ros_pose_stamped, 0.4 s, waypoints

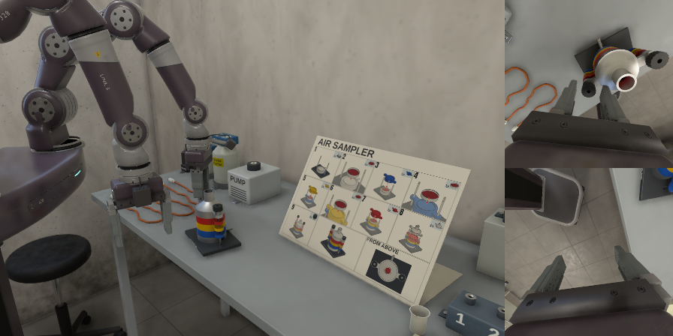R 332 -67 148, 0 0 -100, 89 46 0, 92. L 424 210 133, -1 -1 -100, -19 -98 1, 44. Base. Camera 556 -794 523, 1 95 -31, 100 -2 -3
right_pose: {position: {x: 0.3322, y: -0.0667, z: 0.1484}, orientation: {x: 0.521, y: 0.853, z: 0.002, w: 0.001}}
right_gripper: {position: 0.0917}
left_pose: {position: {x: 0.4240, y: 0.2095, z: 0.1328}, orientation: {x: 0.996, y: -0.094, z: -0.005, w: 0.004}}
left_gripper: {position: 0.0444}
base: {forward: 0.0000, left: 0.0000, turn_left: 0.000}

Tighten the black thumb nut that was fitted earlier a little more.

right_pose: {position: {x: 0.3321, y: -0.0668, z: 0.1485}, orientation: {x: 0.521, y: 0.853, z: 0.001, w: 0.001}}
left_pose: {position: {x: 0.4239, y: 0.2095, z: 0.1304}, orientation: {x: 0.993, y: -0.118, z: -0.005, w: 0.004}}
base: {forward: 0.0001, left: 0.0000, turn_left: 0.000}
